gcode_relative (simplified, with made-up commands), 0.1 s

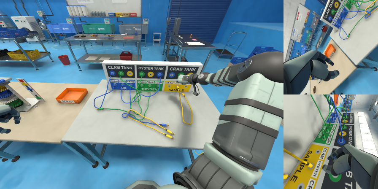R 524 -562 962, 47 -49 -73, 78 63 9, 10, tips 13 23 104, 13 56 105, 5 36 62, -8 34 56. L 475 276 1079, 9 19 -98, -91 42 0, 10, tips 12 -23 104, 13 -55 105, 5 -37 63, -8 -34 55. Base. Head -27 41. Camera 128 -39 1368, 67 -34 -66, -45 -89 0

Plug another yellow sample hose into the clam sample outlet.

T1 G91 G1 X-10.6 Y13.2 Z13.4 A0.2 B0.3 C-5.5 S10.1
